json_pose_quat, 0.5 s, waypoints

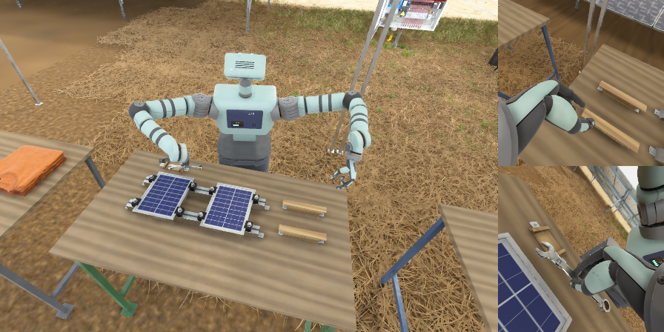R 355 -285 100, 0 -1 -100, -100 0 0, 8, tips 14 29 104, 18 50 105, 4 50 104. L 521 396 191, 13 -72 -68, -67 -57 47, 15, tips 13 -20 104, 13 -59 105, 5 -37 62. Base. Camera 1231 19 966, -72 1 -70, -1 100 3
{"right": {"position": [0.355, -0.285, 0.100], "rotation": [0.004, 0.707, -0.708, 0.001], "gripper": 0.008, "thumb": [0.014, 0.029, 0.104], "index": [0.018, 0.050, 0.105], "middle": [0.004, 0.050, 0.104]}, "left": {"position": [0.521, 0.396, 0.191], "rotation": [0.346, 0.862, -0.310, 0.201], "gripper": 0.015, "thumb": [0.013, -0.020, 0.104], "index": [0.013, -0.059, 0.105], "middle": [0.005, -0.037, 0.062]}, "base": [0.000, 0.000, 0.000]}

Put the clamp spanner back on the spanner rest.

{"right": {"position": [0.354, -0.285, 0.100], "rotation": [0.004, 0.707, -0.707, 0.002], "gripper": 0.000, "thumb": [0.015, 0.047, 0.097], "index": [0.017, 0.037, 0.100], "middle": [0.004, 0.044, 0.101]}, "left": {"position": [0.520, 0.396, 0.192], "rotation": [0.346, 0.862, -0.310, 0.202], "middle": [0.006, -0.037, 0.061]}, "base": [-0.025, -0.029, -0.196]}
